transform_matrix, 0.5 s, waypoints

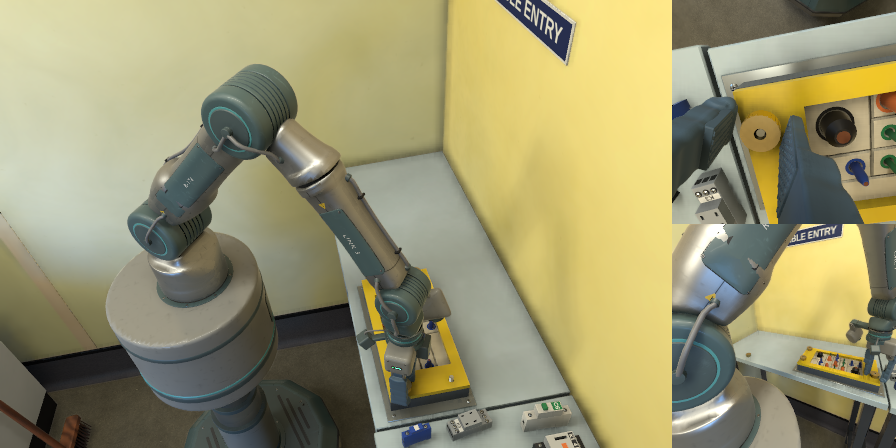R 324 -415 59, 0 0 -100, 72 70 0, 38. Base. Camera 40 -889 973, 27 69 -67, 89 -45 -11
matrix: -0.698 0.716 -0.001 0.324 0.716 0.698 -0.003 -0.415 -0.001 -0.003 -1.000 0.059; gripper: 0.038
base: 0.000 0.000 0.000

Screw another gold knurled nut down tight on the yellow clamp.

matrix: -0.736 0.677 -0.003 0.321 0.677 0.736 -0.001 -0.417 0.001 -0.003 -1.000 0.058; gripper: 0.000
